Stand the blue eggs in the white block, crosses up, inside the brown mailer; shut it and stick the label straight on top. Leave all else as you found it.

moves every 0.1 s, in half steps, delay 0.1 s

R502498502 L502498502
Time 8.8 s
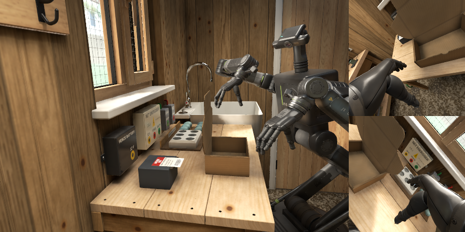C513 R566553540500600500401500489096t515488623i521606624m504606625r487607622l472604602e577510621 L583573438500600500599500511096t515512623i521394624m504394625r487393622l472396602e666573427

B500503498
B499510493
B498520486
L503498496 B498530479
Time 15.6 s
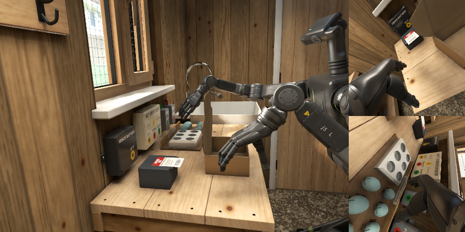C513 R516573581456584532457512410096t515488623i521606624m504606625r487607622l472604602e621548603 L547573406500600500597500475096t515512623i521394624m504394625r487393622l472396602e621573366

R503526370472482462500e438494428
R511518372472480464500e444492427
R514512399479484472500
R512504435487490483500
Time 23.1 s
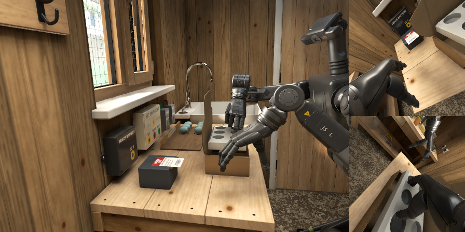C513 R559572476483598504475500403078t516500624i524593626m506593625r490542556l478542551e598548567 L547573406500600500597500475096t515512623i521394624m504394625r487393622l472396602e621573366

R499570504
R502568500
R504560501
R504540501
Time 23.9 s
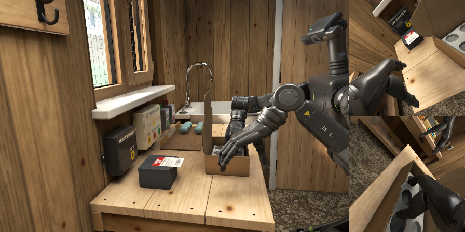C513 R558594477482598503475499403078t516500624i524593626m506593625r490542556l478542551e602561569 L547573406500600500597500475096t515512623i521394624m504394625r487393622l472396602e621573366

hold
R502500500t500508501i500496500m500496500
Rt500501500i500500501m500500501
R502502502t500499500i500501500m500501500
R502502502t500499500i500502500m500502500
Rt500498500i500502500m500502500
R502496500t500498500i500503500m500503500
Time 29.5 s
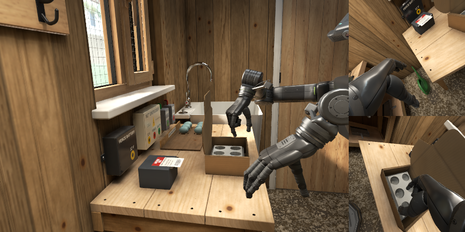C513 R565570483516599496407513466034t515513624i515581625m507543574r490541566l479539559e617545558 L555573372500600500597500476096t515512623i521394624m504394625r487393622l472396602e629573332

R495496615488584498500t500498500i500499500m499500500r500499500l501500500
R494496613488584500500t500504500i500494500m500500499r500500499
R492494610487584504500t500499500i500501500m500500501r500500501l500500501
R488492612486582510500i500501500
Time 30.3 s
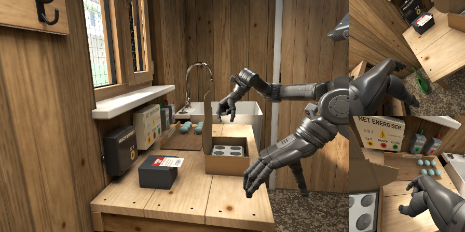C513 R558568530485594469434514574031t515515624i515579625m506543575r490540566l478539560e637546577 L555573372500600500597500476096t515512623i521394624m504394625r487393622l472396602e629573332

R468486618484578532500m500500499e522510512
R466484620486576534500e515510507
R464482619485574538500e508512503
R462484619486572542500e502514500
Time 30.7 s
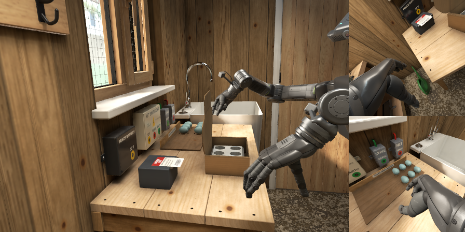C513 R550564556449583478483515597031t515515624i515579625m506543574r490540566l478539560e642548580 L555573372500600500597500476096t515512623i521394624m504394625r487393622l472396602e629573332

R463486613488566543500
R476488577492546531500
R490494535497522516500
R499496508499506506500
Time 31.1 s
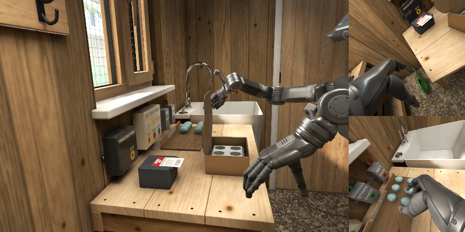C513 R541561580423564501522525594031t515515624i515579625m506543574r490540566l478539560e642551580 L555573372500600500597500476096t515512623i521394624m504394625r487393622l472396602e629573332

hold
hold
R500498500
hold
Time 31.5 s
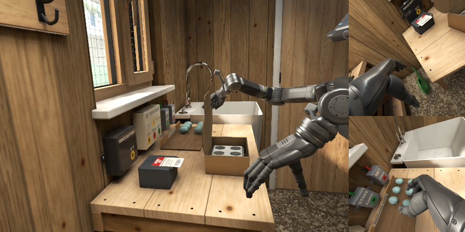C513 R541561581422562502524526594031t515515624i515579625m506543574r490540566l478539560e642551580 L555573372500600500597500476096t515512623i521394624m504394625r487393622l472396602e629573332

R504504503502502502500
R512542523500510512500
R520584544498516524500
R526606558499520530500e560550515
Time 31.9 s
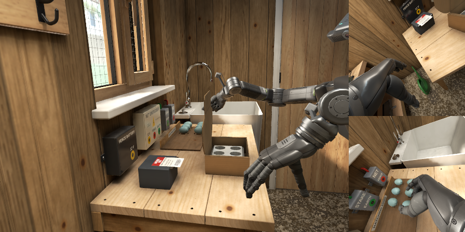C513 R541567584419558506527528592031t515515624i515579625m506543574r490540566l478539560e643553580 L555573371500600500597500476096t515512623i521394624m504394625r487393622l472396602e629573332

R526600556499520530500e554558506
R518564534498512520500e533550498
R509532516499506508500e513532494
Re503512496
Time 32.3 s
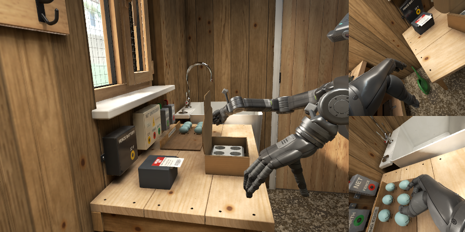C513 R545584594411543515531534589031t515515624i515579625m506543574r490540566l478539560e654565582 L555573372500600500597500476096t515512623i521394624m504394625r487393622l472396602e629573332

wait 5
R502498498
hold
hold
hold
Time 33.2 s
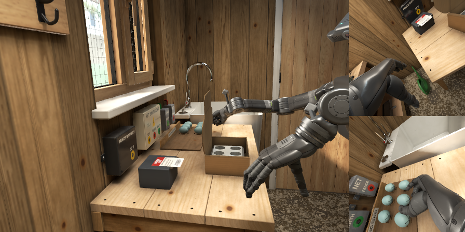C513 R545584594411543516532534588031t515515624i515579625m506543574r490540566l478539560e654566581 L555573372500600500597500476096t515512623i521394624m504394625r487393622l472396602e629573332

R485524503e489524484
R473548505e479548470
R473552505e477550467
R479536504e483538472
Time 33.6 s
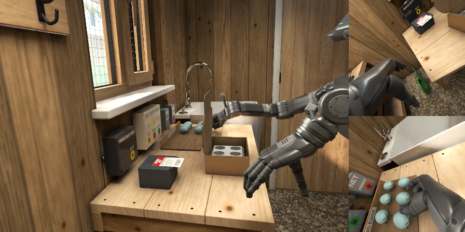C513 R541591594411543515532534588031t515515624i515579625m506543574r490540566l478539560e652571578 L555573372500600500597500476096t515512623i521394624m504394625r487393622l472396602e629573332

R489516504500500500500e491520484
R500504502
hold
hold
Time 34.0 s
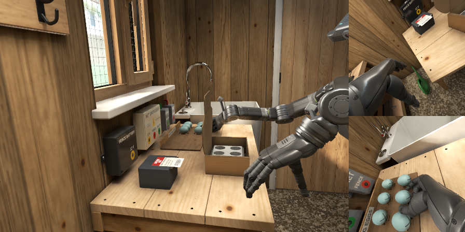C513 R539594595411543515532534588031t515515624i515579625m506543574r490540566l479539560e650576575 L555573372500600500597500476096t515512623i521394624m504394625r487393622l472396602e629573332

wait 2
Rt500505500i500495500
hold
Rt500505500i500495500
Rt500504500i500495500
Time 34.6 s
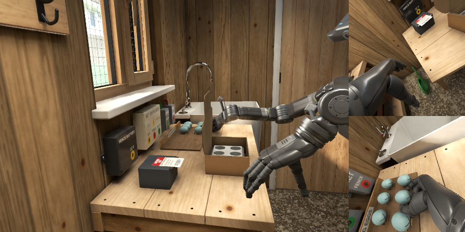C513 R539595595411543515532534588026t515518624i515575625m506543574r490540566l479539560e650576575 L555573372500600500597500476096t515512623i521394624m504394625r487393622l472396602e629573332

Rt500504500i500495500
Rt500501500i500498500
Rt500505499i500495499m500500499r500500498l500500499
Rt501507498i501493498m500500497r500500497l501500497
R511486496500498500500t500507499i500494499m500500497
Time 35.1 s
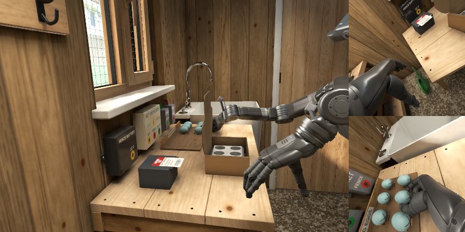C513 R539595595411543515532534588023t515520625i515572626m506543574r490540566l479539559e650576575 L555573372500600500597500476096t515512623i521394624m504394625r487393622l472396602e629573332

R528462491503496496500m500500497r500500497l501500497
R539442475505482485500t500505500i500495500m500500497r500500497
R544440451510458465500l500501498
R541448430517438452500i501494499r499501499
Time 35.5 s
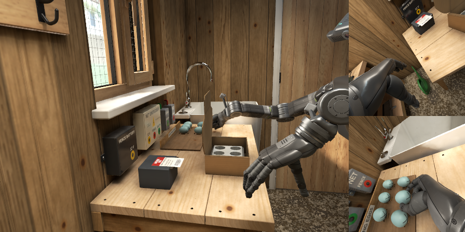C513 R544589592413548511528531591022t515521624i514573626m506543569r490540562l479539556e653574578 L555573372500600500597500476096t515512623i521394624m504394625r487393622l472396602e629573332

R537456421520430449500t501506499r499501499e517444528
R530460412519424451500t501507499i501493499m500501499e504446521
R525464405520422455500m500501498r500501498l500501499
R523468396522418459500t501508498i501492498m500501498
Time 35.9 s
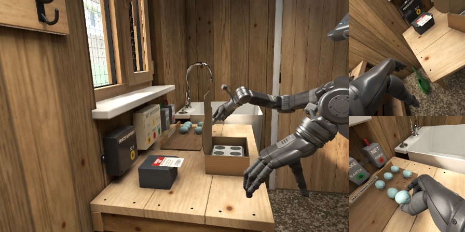C513 R552580575436575482490514598022t515521625i515572626m506544568r490541561l479540555e657563584 L555573372500600500597500476096t515512623i521394624m504394625r487393622l472396602e629573332

R518466391521416465500m500500498r500501498l500501498
R513470384520416469500m500500498r500501498
R510472378521414475500i501493499
R509474376520414479500e442478475
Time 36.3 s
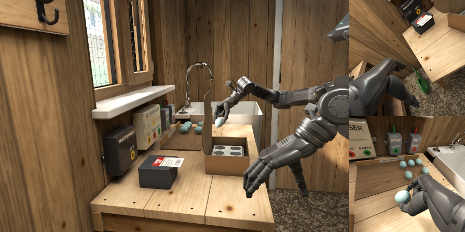C513 R558575551475592469437509577022t515521624i515572625m506544565r490542558l478541553e650557583 L555573372500600500597500476096t515512623i521394624m504394625r487393622l472396602e629573332

R507476373519412485500e438478470
R504478377518410491500
R503482381517410495500
R500484388516410501500
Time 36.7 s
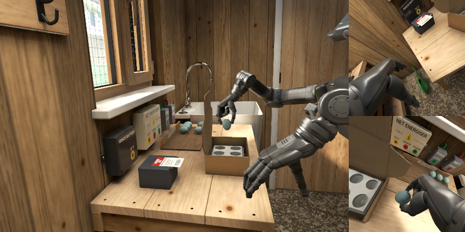C513 R560570524505597477404511525022t515521624i515572625m506544565r490542558l478541552e637553576 L555573372500600500597500476096t515512623i521394624m504394625r487393622l472396602e629573332

R499486394515410507500
R498488398514410513500
R498490402511412516500
R496490408509412520500
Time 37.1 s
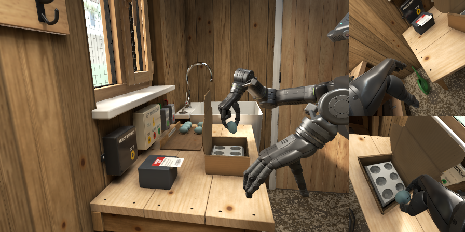C513 R560568502511599496408508462022t515521624i515572625m506544565r490542558l478541552e625552566 L555573372500600500597500476096t515512623i521394624m504394625r487393622l472396602e629573332

R496492412507412526500
R495494416505414529500
R494496420502416533500
R494496422499416538500e475512459
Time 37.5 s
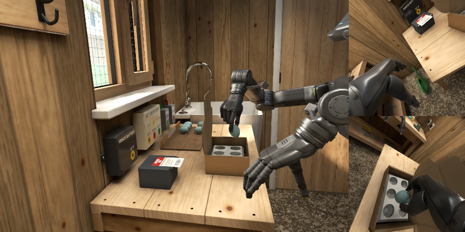C513 R558567482493600503449500414022t515521624i515572625m506544565r490542558l478541552e616553556 L555573372500600500597500476096t515512623i521394624m504394625r487393622l472396602e629573332

R494500424498420544500
R496520434497432540500
R496550453496450532500
R498558475496472520500
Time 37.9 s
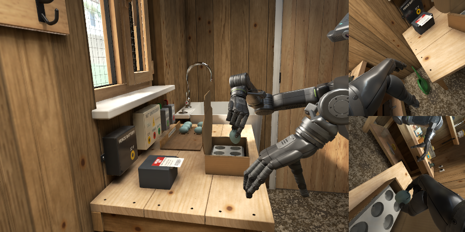C513 R556568465466594491506492400022t515521624i515572625m506544565r490542558l478541552e612557547 L555573372500600500597500476096t515512623i521394624m504394625r487393622l472396602e629573332

R501536492
R504512501t500505499i501494499
R504502503500500500500i501495499m500500502r500500501l500499501
Rr500499502
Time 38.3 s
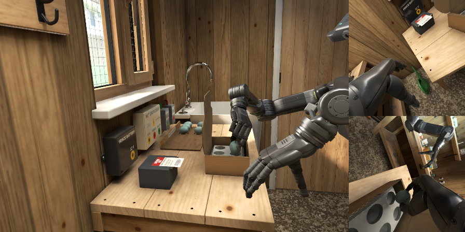C513 R555576462460590485518492402022t515521624i515572625m506544565r490542558l478541552e613564546 L555573372500600500597500476096t515512623i521394624m504394625r487393622l472396602e629573332

Rm500500502l501499502
R502496500
R502512502
R504542503
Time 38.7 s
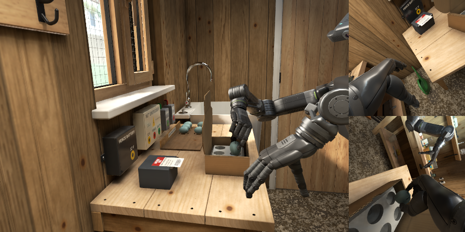C513 R555577461460590485519492402023t515521624i515572625m506544567r490541560l479540554e613564546 L555573372500600500597500476096t515512623i521394624m504394625r487393622l472396602e629573332

R503558505
R504548503
R502526502
hold
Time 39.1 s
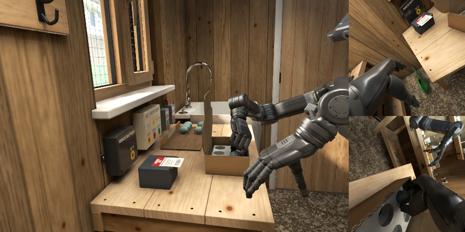C513 R555587462460590485519492402023t515521624i515572625m506544567r490541560l479540554e616569546 L555573372500600500597500476096t515512623i521394624m504394625r487393622l472396602e629573332

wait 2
R502498500t500502500i500497500
R502500500t500499500i500499500
Ri500501500
R504494503t500498500i500502500
R504456509501504496500t500498500i500503500
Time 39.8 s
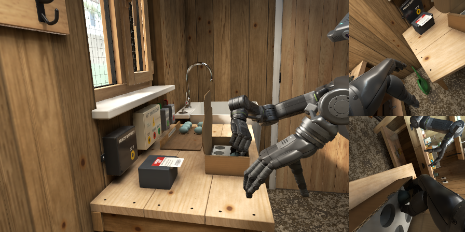C513 R555588462460590485519492402024t515520624i515573625m506544567r490541560l479540554e616570546 L555573372500600500597500476096t515512623i521394624m504394625r487393622l472396602e629573332

R506420521500516490500t500496500i500505500m500500502r500500501l500500501
R513428549503540474500m500499504r500500502l500499502e499448530
R520462579503562460500m500499505l500499503
R523482598502576456500i500501500m500500504r500500502
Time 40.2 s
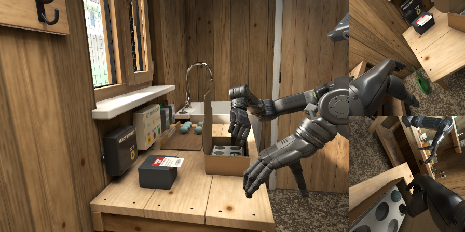C513 R556577467467594491504492400029t515516624i515578625m506544569r490541561l479540555e615563549 L555573371500600500597500476096t515512623i521394624m504394625r487393622l472396602e629573332

R522490600502582458500m500500503r500500502
R523488598499582461500r500500502l500500502
R523488598496584465500r500500502
R522490600493586470500r500500502
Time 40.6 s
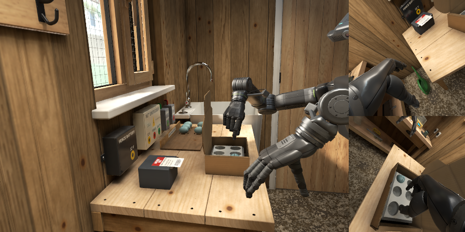C513 R562575488496600502447500415030t515516624i515578625m506543574r490541563l478539558e622558561 L555573372500600500597500476096t515512623i521394624m504394625r487393622l472396602e629573332

R520492601493588474500
R516494601492588478500r500499501l501500501
R510494601491588482500r500499501e549484544
R499496604488590488500
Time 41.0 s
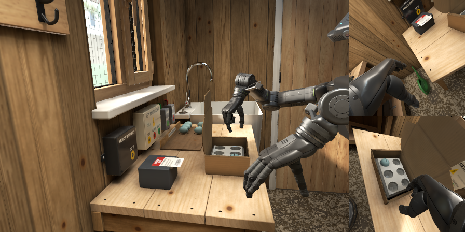C513 R566573509515599493408511463030t515515624i515578625m506543574r490541565l478539559e632556572 L555573372500600500597500476096t515512623i521394624m504394625r487393622l472396602e629573332

R486498601487590494500
R463504603486590497500
R444510606486590501500
R437514609484588507500
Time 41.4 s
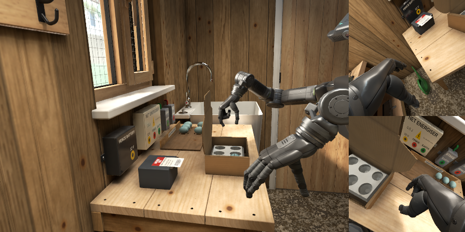C513 R562573530510596474405517526030t515515624i515578625m506543574r490540566l479539560e640554578 L555573372500600500597500476096t515512623i521394624m504394625r487393622l472396602e629573332

R439514613485588514500
R445516612485586518500e502508500
R447516612484586521500e499510496
R447516612485586528500e494516491
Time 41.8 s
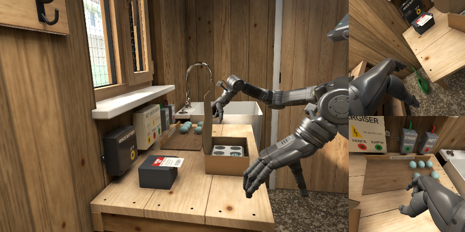C513 R548576554482592465439517577030t515515624i515578625m506543574r490540566l479539560e641556578 L555573372500600500597500476096t515512623i521394624m504394625r487393622l472396602e629573332

R447518610484586532500e486520485
R448522608485582536500e481524482
R446520608486580542500e474524475
R446522608485578546500t500499500e465524467
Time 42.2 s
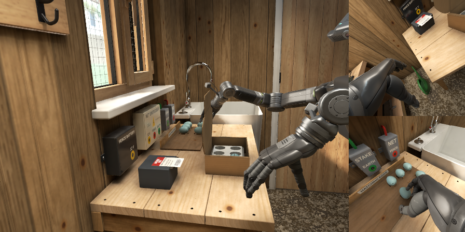C513 R535580578444580477490521597030t515515624i515578625m506543574r490540566l479539560e639560576 L555573372500600500597500476096t515512623i521394624m504394625r487393622l472396602e629573332

R449520599487572547500e458518462
R465514567492550533500
R484504530497524518500
R497498508
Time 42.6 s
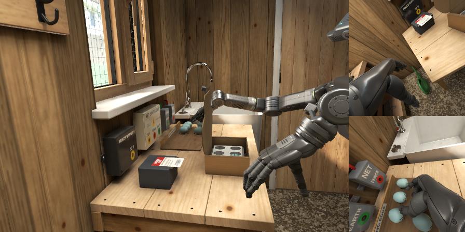C513 R524584599419559505529533590031t515515624i515578625m506543574r490540566l479539560e632563569 L555573372500600500597500476096t515512623i521394624m504394625r487393622l472396602e629573332

R500498500
hold
hold
hold
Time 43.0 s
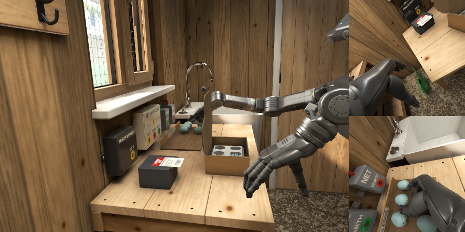C513 R523584600418556508532534589031t515515624i515578625m506543574r490540566l479539560e631563569 L555573372500600500597500476096t515512623i521394624m504394625r487393622l472396602e629573332

hold
R486526501
R471550503500498498500
R471554503
R479538502
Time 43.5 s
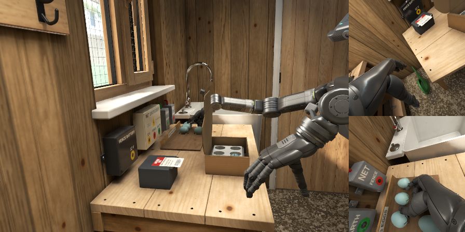C513 R520589600418557507531534589031t515515624i515578625m506543574r490540566l479539560e628564565 L555573372500600500597500476096t515512623i521394624m504394625r487393622l472396602e629573332

R491518502
hold
hold
R504498501
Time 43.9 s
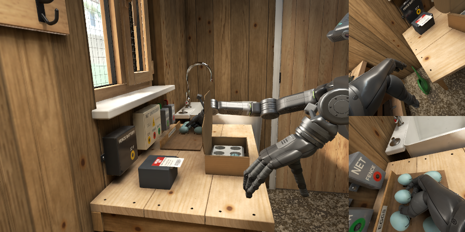C513 R517594601418557507531534589031t515515624i515578625m506543574r490540566l479539560e625565562 L555573372500600500597500476096t515512623i521394624m504394625r487393622l472396602e629573332

hold
hold
Rt501505500i500495500
hold
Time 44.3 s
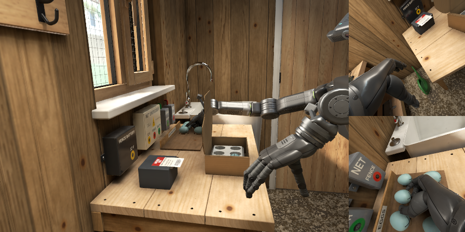C513 R517595601418557507531533589031t515515624i515578625m506543574r490540566l479539560e626565562 L555573372500600500597500476096t515512623i521394624m504394625r487393622l472396602e629573332

Rt500505500i500495500
Rt500504500i500495500
Ri500495500
Rt500501500i500497500
Rt500506499i500494498m500500498r500500498l500500498
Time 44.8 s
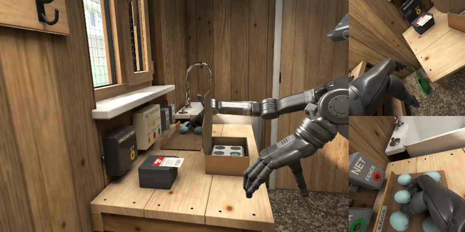C513 R517594601418557507531533589023t515519624i515572626m506543574r490540566l479539560e626565562 L555573372500600500597500476096t515512623i521394624m504394625r487393622l472396602e629573332

Rm500500497r500500497
R509486498500498500500t501508499i501492499m500500497r500500497l501500497
R523460494501494496500m500500497r500500497
R532442481504480487500m500500497r500500497l501500497
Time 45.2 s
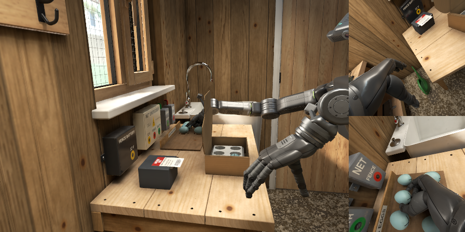C513 R518593600418558506530533589022t515520624i515572625m506543571r490540563l479539557e626565563 L555573372500600500597500476096t515512623i521394624m504394625r487393622l472396602e629573332

R530442457509452471500m500500497r500500497
R524450437515430462500e524466535
R519458430517420460500t500508499m500500497r500501498l500501498e517462528
R520464426519416463500e511466518
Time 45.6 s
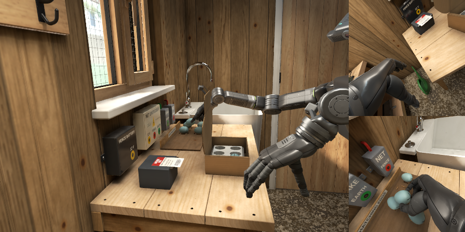C513 R524582589434574484501521598022t515520624i515572626m507544567r491540560l479539555e632561570 L555573372500600500597500476096t515512623i521394624m504394625r487393622l472396602e629573332

R527466421522414467500e511472516
R535468417523414474500m500501499r499501499l500501499e515478517
R545472411524410478500e519484518
R554474406523410484500e523488518
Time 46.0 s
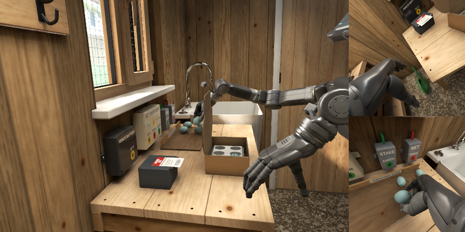C513 R532577571470590468445512583023t515520624i515572626m507544565r490541558l479541553e635555575 L555573372500600500597500476096t515512623i521394624m504394625r487393622l472396602e629573332

R562476404525412488500r500501499e525492519
R569480399525412494500e525494517
R574482394525408498500
R571482391524410502500
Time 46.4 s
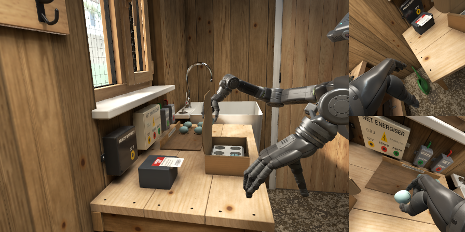C513 R546573551496597475406505534023t515520624i515572626m507544565r490542558l479541553e640553579 L555573372500600500597500476096t515512623i521394624m504394625r487393622l472396602e629573332

R561484387525412509500
R549486385526412515500
R537488385525412519500
R527488385522414522500
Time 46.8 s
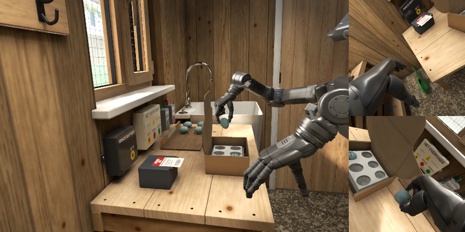C513 R559570527499600494405497470023t515520624i515572626m507544565r490542558l479541552e642553579 L555573372500600500597500476096t515512623i521394624m504394625r487393622l472396602e629573332

R517488383521414528500e462504475
R511488382522416535500e457504470
R505490385521420538500e454508463
R501492384519420542500
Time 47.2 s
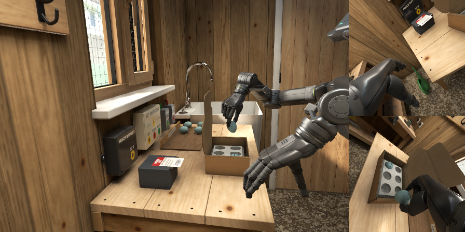C513 R561568503477597504442490419023t515520624i515572626m507544565r490542558l479541552e634554574 L555573372500600500597500476096t515512623i521394624m504394625r487393622l472396602e629573332

R498496386518422548500
R498514402514434545500
R500546433508454532500
R500558465503474519500
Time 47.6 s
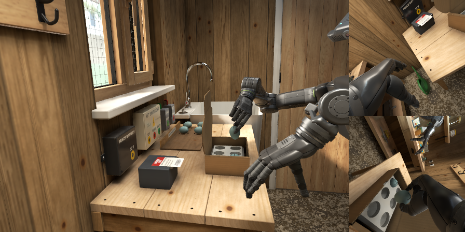C513 R559569480447585495494491401023t515520624i515572626m507545565r490542558l479541552e625558565 L555573371500600500597500476096t515512623i521394624m504394625r487393622l472396602e629573332

R502538490501490508500
R502514500
Rt502508499
hold
